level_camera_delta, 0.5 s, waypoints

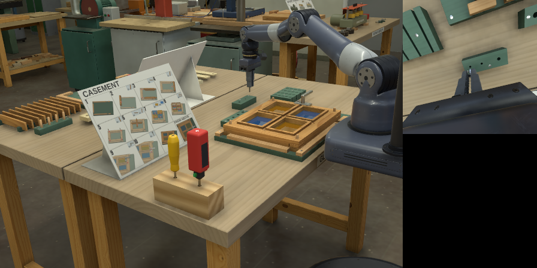R 195 554 1940, 0 100 0, -60 0 -80, 8. Base. Camera 642, -2 38 93, 100 4 0

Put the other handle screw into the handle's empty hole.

R522418474500500500492 B500500500
